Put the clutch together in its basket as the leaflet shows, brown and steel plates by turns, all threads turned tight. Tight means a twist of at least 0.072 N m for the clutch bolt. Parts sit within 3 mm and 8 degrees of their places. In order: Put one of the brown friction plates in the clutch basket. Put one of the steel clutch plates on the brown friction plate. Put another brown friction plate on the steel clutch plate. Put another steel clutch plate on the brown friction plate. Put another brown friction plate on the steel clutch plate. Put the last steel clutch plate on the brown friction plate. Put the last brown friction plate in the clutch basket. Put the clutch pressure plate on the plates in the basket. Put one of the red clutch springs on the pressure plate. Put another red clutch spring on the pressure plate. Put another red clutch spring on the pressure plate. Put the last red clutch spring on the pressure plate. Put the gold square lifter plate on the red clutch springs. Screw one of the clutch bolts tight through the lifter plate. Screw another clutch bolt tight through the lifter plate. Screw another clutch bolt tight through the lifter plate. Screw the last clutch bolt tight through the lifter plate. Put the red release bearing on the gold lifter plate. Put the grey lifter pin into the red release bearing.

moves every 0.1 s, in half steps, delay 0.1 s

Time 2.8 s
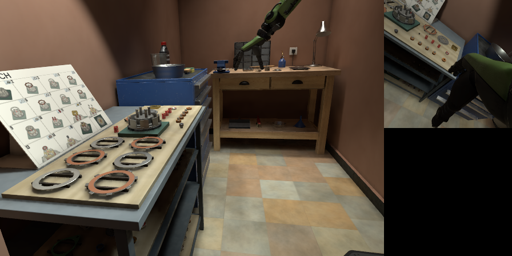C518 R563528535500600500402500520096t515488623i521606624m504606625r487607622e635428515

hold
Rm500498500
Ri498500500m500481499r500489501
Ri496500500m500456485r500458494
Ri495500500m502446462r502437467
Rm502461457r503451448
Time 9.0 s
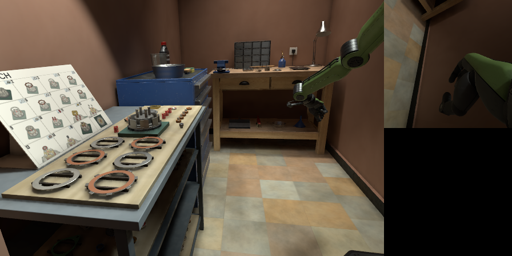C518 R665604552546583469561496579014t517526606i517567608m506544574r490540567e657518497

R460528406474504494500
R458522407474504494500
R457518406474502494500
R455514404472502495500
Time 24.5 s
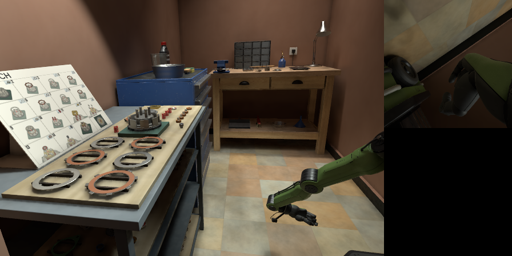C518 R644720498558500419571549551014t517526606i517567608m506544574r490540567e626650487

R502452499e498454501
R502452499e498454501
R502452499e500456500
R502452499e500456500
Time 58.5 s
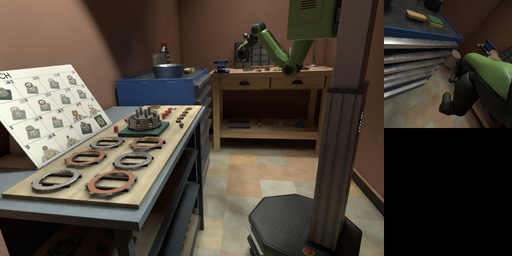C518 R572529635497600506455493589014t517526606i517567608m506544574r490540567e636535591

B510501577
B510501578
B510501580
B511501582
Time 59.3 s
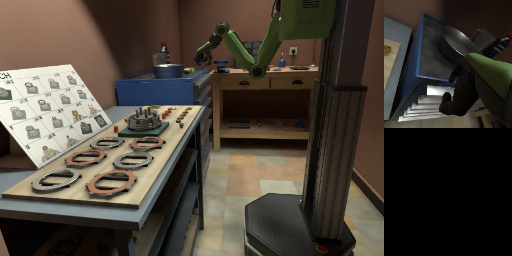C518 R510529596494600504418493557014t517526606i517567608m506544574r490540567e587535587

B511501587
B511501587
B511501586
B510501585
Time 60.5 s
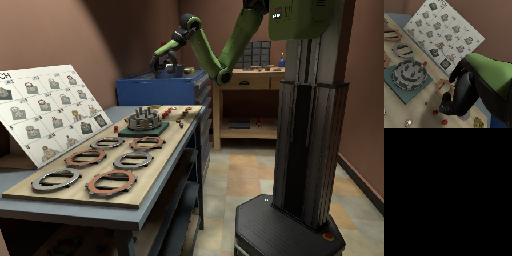C518 R469529491493600499401493485014t517526606i517567608m506544574r490540567e531535539

B509501570
B508501566
B508501563
B507501560
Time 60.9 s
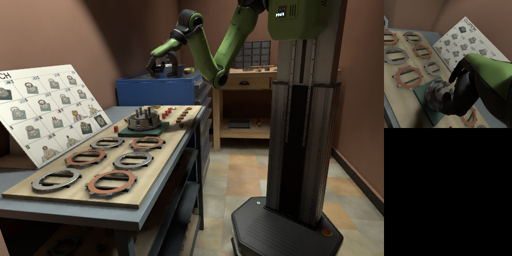C518 R474529457494600497408493462014t517526606i517567608m506544574r490540567e522535514

B507501556
B506501552
B506501548
R501500502 B505501544
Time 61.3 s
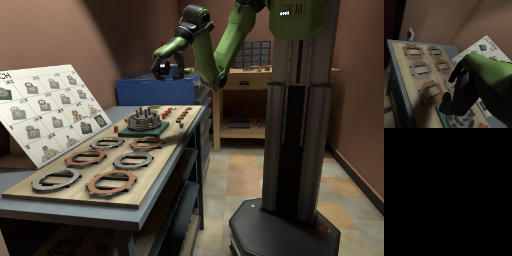C518 R480529436494600496414493450014t517526606i517567608m506544574r490540567e520535502

B505501540
B505501536
B504501532
B503501526
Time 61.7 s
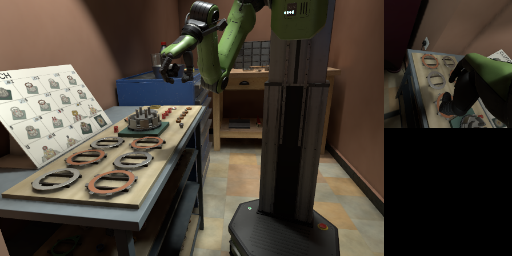C518 R488529420494600495421493440014t517526606i517567608m506544574r490540567e520535489

B502501522
B502501517
R498498501 B501501513
R498500501 B501501508
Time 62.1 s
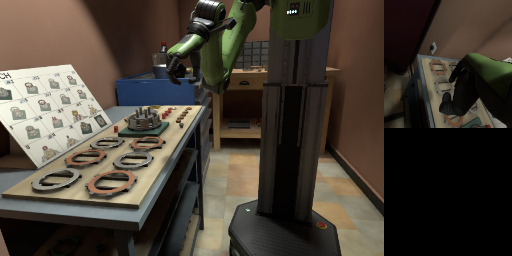C518 R493529413495600495424493435014t517526606i517567608m506544574r490540567e520535483

hold
hold
R497502503500502500500 B500500500
R481514508500508500500
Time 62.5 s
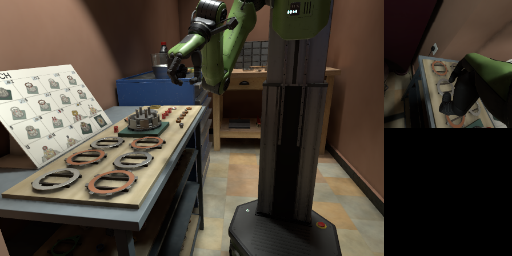C518 R493529412495600495425493435014t517526606i517567608m506544574r490540567e520535482

R462530514500516500500
R442544521500524500500
R427552528501528502500
R421558530500530503500
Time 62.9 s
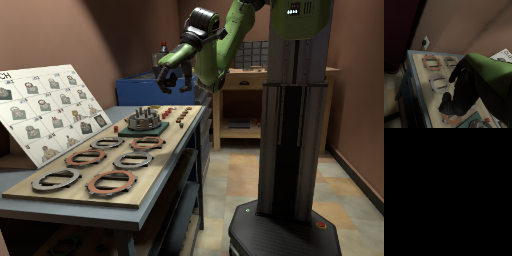C518 R484536415494600496416493446014t517526606i517567608m506544574r490540567e516534488

R421558530500528503500
R422556529500526503500
R422556529500526503500
R421556530501524502500
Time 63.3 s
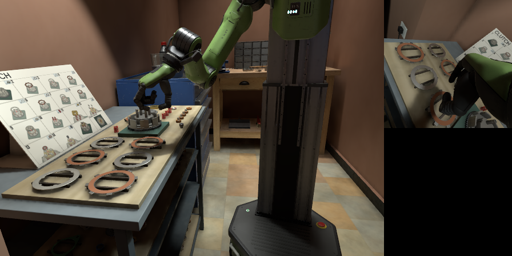C518 R467549421492600498407492464014t517526606i517567608m506544574r490540567e509531498

R422558532501522502500
R427560528498518501500
R433560526498514501500
R456552519
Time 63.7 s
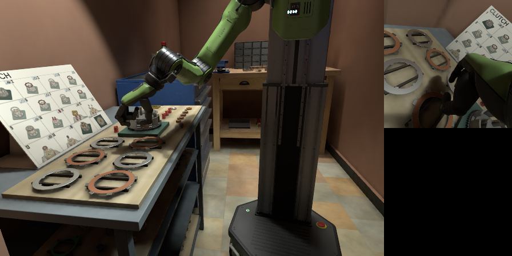C518 R451562428492600499403492478014t517526606i517567608m506544574r490540567e505528502

R479540510500500500500
R494522502
R498506501
hold
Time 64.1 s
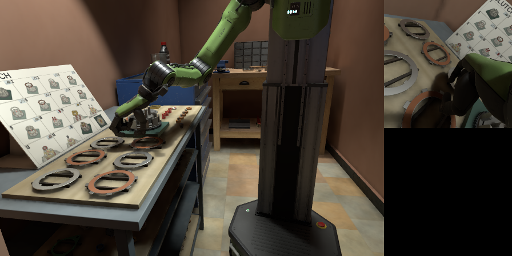C518 R446570429492600499402492480014t517526606i517567608m506544574r490540567e505528503

hold
R503518503499498498500
R504536505
R504538505497500497500
R501526502497500497500
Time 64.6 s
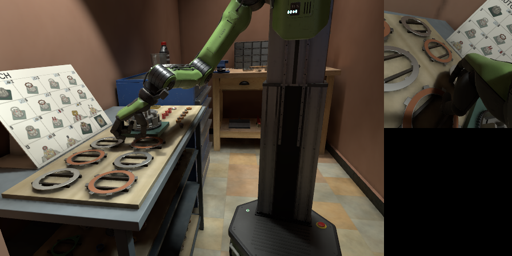C518 R446574430493600499403493479014t517526606i517567608m506544574r490540567e506529504

R500514500
hold
hold
hold
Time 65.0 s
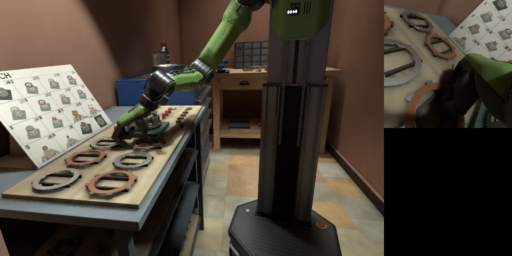C518 R446577430494600498402494479014t517526606i517567608m506544574r490540567e507529504

hold
Rt500504500i500496500
Rt501505500i501495500
Ri501495500
Ri500495500
Rt500502500i500495500
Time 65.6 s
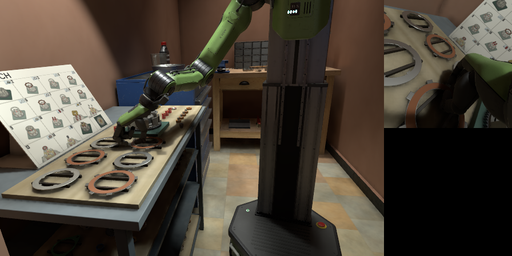C518 R446577430494600498402494479007t518531606i518562608m506544574r490540567e507529504

Rt500498500i500499500r500500499
Rt500501499i501497498m500500499r500500498
Rm500500497r500500497
Rt500504499i500496498r500500497
Rt500503499m500500497
R500498500i501495498r500501498
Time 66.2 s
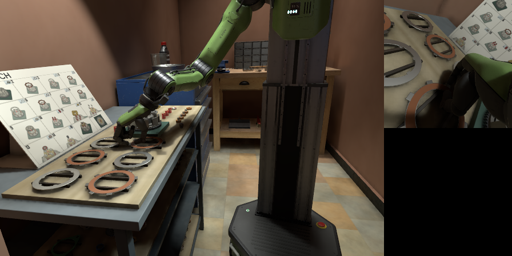C518 R446577430494600498402493479006t518531606i518561608m506544572r490540564e507529504

R500486500500504500500
R500470503500510500500m500500499
R499444508500518500500
R501424510501524502500t500504498i501494498m500500499r500500499
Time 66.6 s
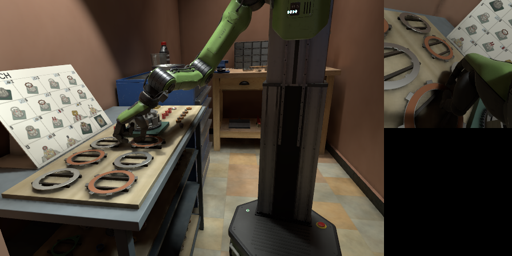C518 R446574430494600498402494482006t518531607i518561608m506544570r490541562e506529504

R501414510501526502500
R501414510500526500500t500506497i501492497m500500498r500500498
R499430508500522500500t500507496
R501452507502514499500t500508496i502491496m500500498
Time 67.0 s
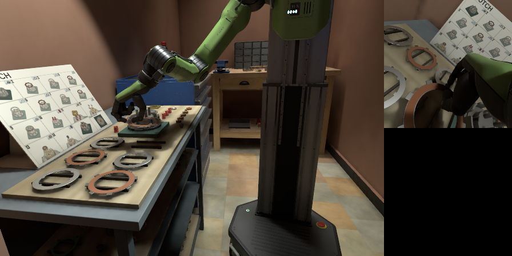C518 R446557433493600499400493501006t518531607i518560608m506544568r490541560e501525502

R501476504502508499500
Rt500509495i502490495m500501498r500501499
hold
R500500500
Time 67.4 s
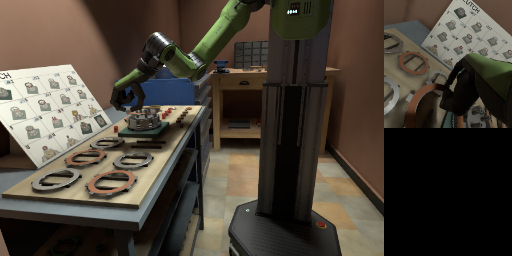C518 R447550434493600500401493508006t518531607i520560609m506544566r490542559e499523500

Rt500511494i501489494m500500499r500500498 B500500499
B496500489
Rt500512494i501488493m500500498r500501498 B490500472
R501498504 B486501458
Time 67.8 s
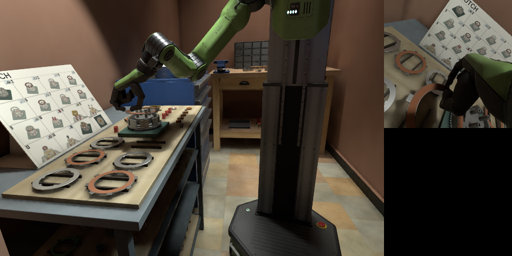C518 R445551438493600500401493510006t518531607i520560609m506545565r490542557e499523502

B486501457
B489500469
B495500488
hold
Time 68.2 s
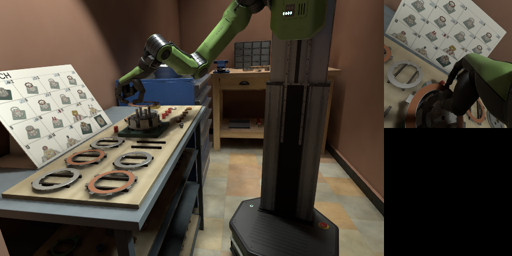C518 R442550462493600500403493521006t518531607i520560609m506545563r490543556e503523519

hold
hold
hold
hold
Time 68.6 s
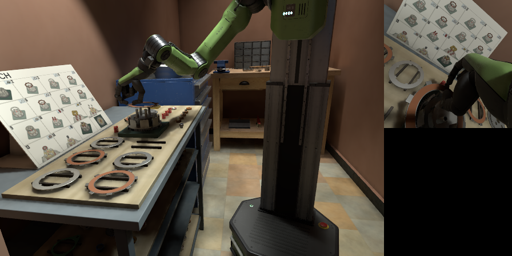C518 R442550460493600501402493521006t518531607i520560609m506545563r490543556e503523519

hold
R498500501
R494500515503504500500
R490502532507506502500
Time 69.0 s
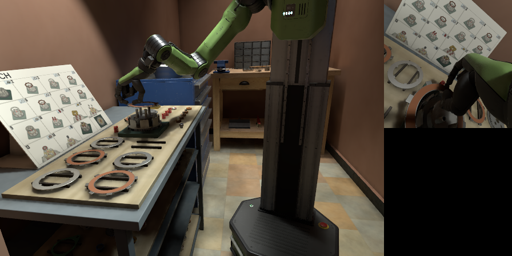C518 R442550461493600501403493521006t518531607i520560609m506545563r490543556e503523519

R484506543510508502500
R482508544510506502500
R488512526507500502500
R495512510503496500500
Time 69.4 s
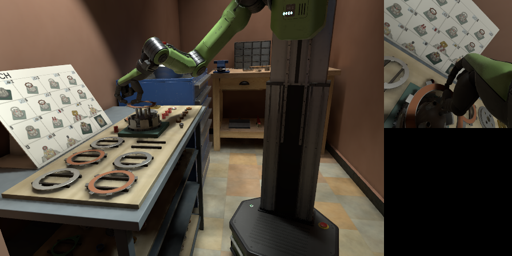C518 R438552470492599508404490525006t518531607i520560609m506545563r490543556e501521524

R498506501503496500500
R500502500t501512493
R502500499500500500500
hold
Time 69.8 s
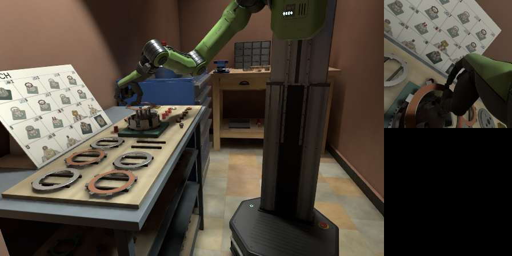C518 R438553470491599509403489523006t519531607i520560609m506545563r490543556e502521525

hold
hold
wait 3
R503514503502498499500
R502530506502496499500
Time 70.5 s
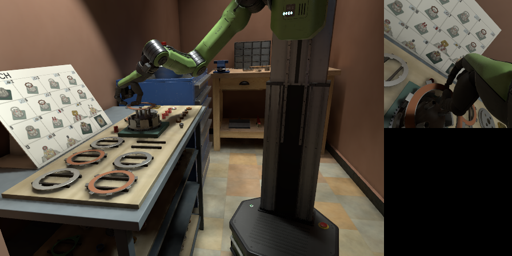C518 R438553470491599509403489523006t519531607i520560609m506545563r490543556e502521525

R502538506500496497500
R501538502497498497500
R500530500497500497500
R500520500
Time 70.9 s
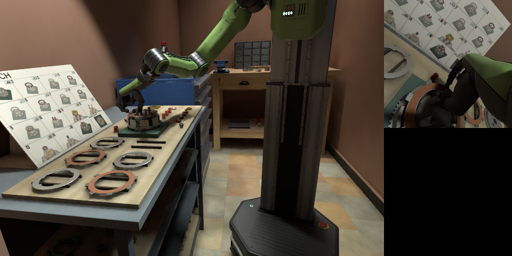C518 R438562471493599509403492521006t519531607i520560609m506545563r490543556e504523526

R500510500
hold
hold
Rt501509495i500490495
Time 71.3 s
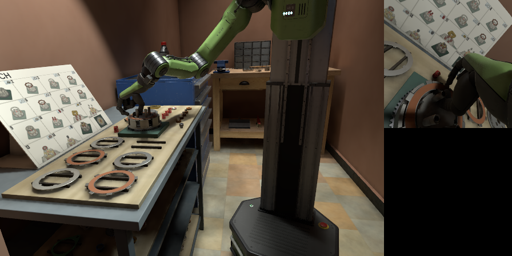C518 R438563471494599508403492521006t519532607i520560609m506545563r490543556e504523526

Rt500503499i499497499
Rt500499500i500501500
Rt501498500i501502500
Rt501496500i501504500
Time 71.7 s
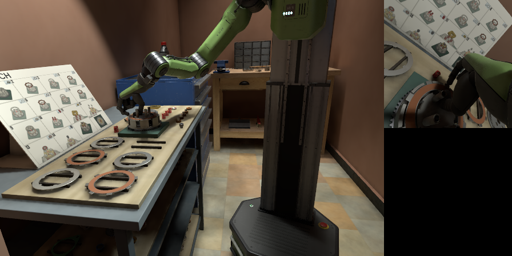C518 R438563471494599508402492521007t519531607i520560609m506545563r490543556e504524526

hold
hold
hold
Rt499501499i499502499m500499503r500499503
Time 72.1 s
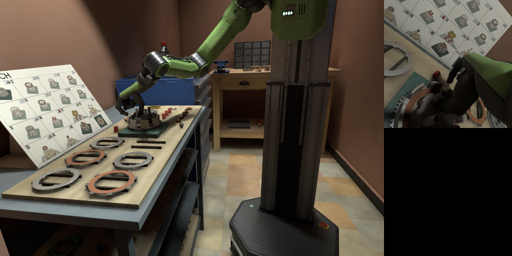C518 R438563471494599508403492521012t519527607i520564609m506545563r490543556e504523526

Rt499502499i498501499m500500506r500499505
R502496499t499502499m500500506r500499505
R502482499t499501500m500500506r500499505
R500466500503502503500i499500500m500499505r500499504
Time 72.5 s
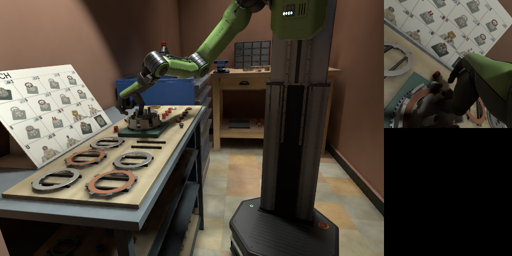C518 R439563471494599508403492521011t518529606i518565608m506544569r490542561e504523526

R500452500501508504500r500499504
R503444500497514505500m500500502r500499502
R503456500495514504500
R500474500495510504500
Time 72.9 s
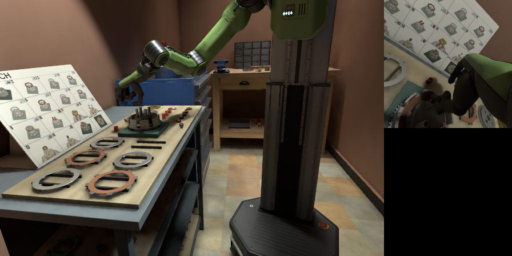C518 R439552471491599508405489528010t518529607i518565608m507543574r490540566e502521526

R500490500498506501500
hold
R500500500500500500500
hold
B501500502
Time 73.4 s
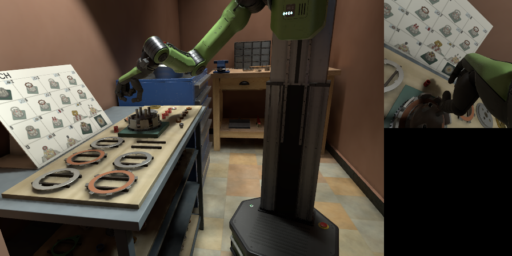C518 R438550471490599507406489531010t518529607i518565608m507544574r490540566e501520525

B505500511
B511500527
B515501538
R499502493 B515501536
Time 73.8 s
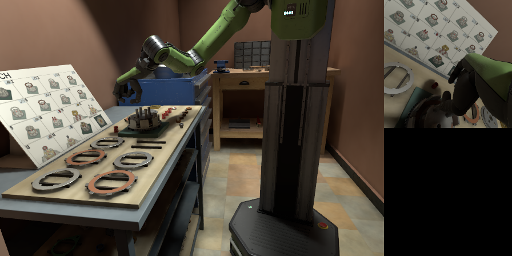C518 R439550460490599506404489526010t518529607i518565608m507544574r490540566e499520520

B509500521
R502498506
hold
hold
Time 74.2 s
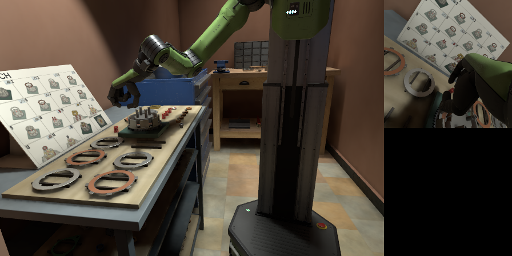C518 R440550448490599506403489521010t518529607i518565608m507544574r490540566e496520508

hold
hold
hold
hold
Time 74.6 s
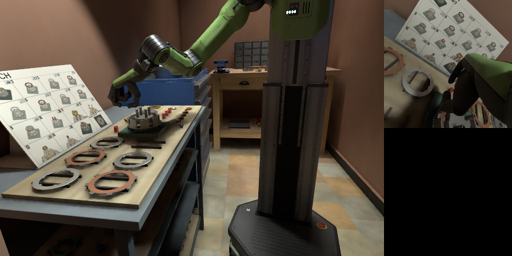C518 R440550448490599506403489521010t518529607i518565608m507544574r490540566e496520509

hold
hold
R479506491t500499500i500501500
R459512485499498498500
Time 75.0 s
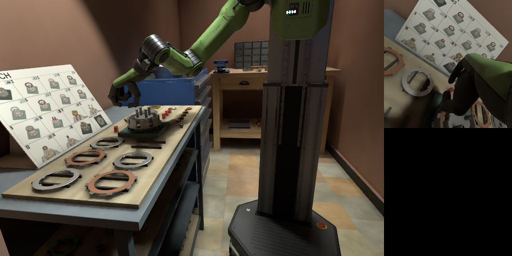C518 R440550448490599506403489521010t518529607i518565608m507544574r490540566e496520509

R443526480499494498500
R432538476497490497500
R428546474497488497500
R431552474497486497500
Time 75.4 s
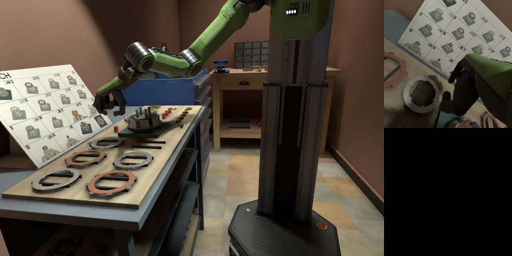C518 R427557444492600504402491516011t518528607i518566608m506544574r490540566e495520502

R437556478497484497500
R445556481497486497500
R464548489497488500500
R483536496497492500500
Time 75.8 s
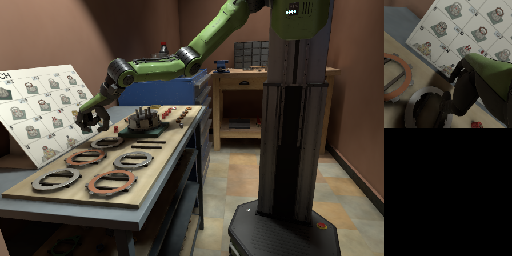C518 R414569439495600502400495506012t518528607i518566608m506544574r490540566e494517491

R497520500
hold
hold
hold
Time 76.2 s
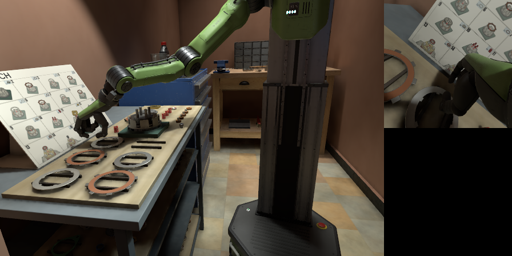C518 R413573438495600501400495504012t518528607i518566608m506544574r490540566e494517488

hold
hold
R498500501
R497500503
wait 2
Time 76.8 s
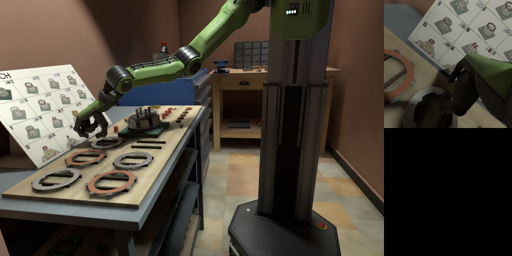C518 R413573439494600501400494504012t518528607i518566608m506544574r490540566e494517488

hold
R503510500500498500500
R504520499
R504524499497498500500
R500518497497498500500
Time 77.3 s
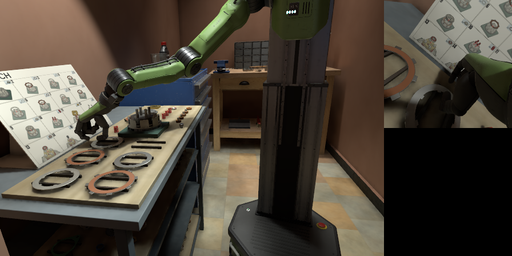C518 R413575439495600501400495503012t518528607i518566608m506544574r490540566e494517488

R500510500
hold
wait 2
Rt500504500i500495500
Rt500505500
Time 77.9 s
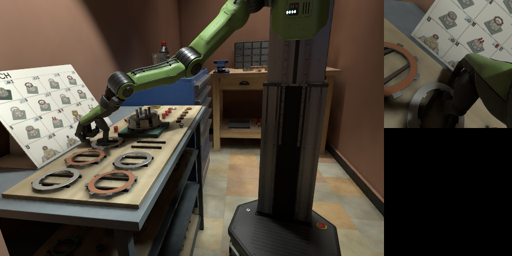C518 R413577439495600500400495502012t518528607i518566608m506544574r490540566e495518488

Ri501494500
Ri501494500
Rt500501500
Rt500502500
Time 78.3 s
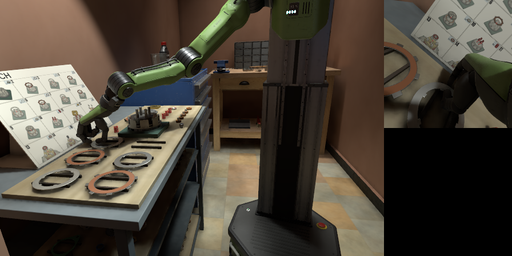C518 R413577439495600500400495502003t518533607i518559608m507544574r490540566e495518488

Rt500502498i501495497
Rm500500499r500500499
Rt500503498m500500498r500500498
Rt500504498i500495498m500500498
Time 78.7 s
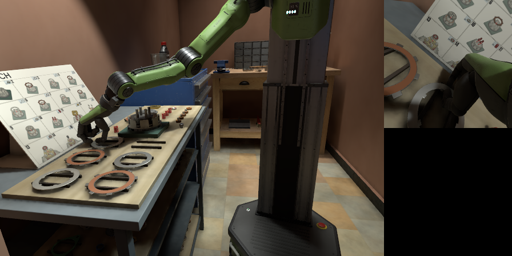C518 R413577439495600500400495502001t518534606i519556608m507544573r490540565e495518488

Rm500500498r500500498
Ri501495498m500500498
R500498500
R501486502500504500500r500501499
R500470503500508500500m500500499
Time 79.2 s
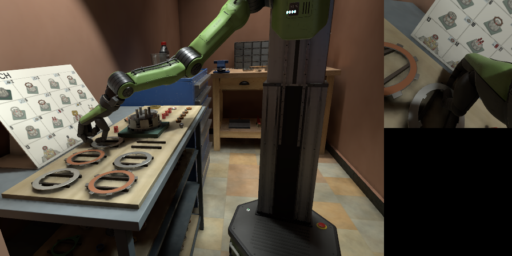C518 R413577439495600500400495502001t517534606i519556608m507544571r490540563e495518488

R501450504500512500500
R502434506500516500500
R502426506500520500500
R501422507500520500500
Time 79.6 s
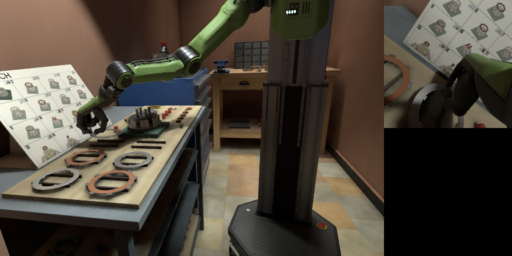C518 R413567440494600501401494511001t517534607i519556608m507544570r490541562e493516490

R501424507500518500500
R502430506500516500500
R501446504502512499500
R501464502
